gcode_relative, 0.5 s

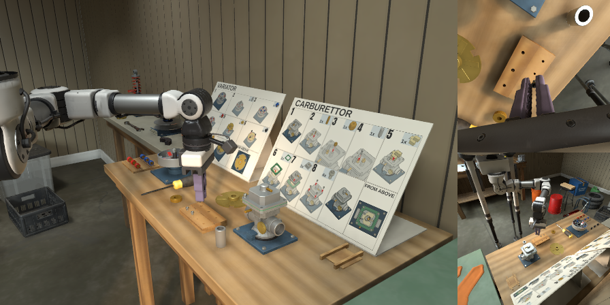R 635 127 83, 1 1 -100, -63 -78 -1, 8. Base. Camera 341 -644 462, 41 85 -32, 90 -44 -3

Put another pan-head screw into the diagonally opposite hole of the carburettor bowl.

G91 G1 X54.2 Y-59.0 Z77.2 A0.0 B0.0 C0.0 S0.0
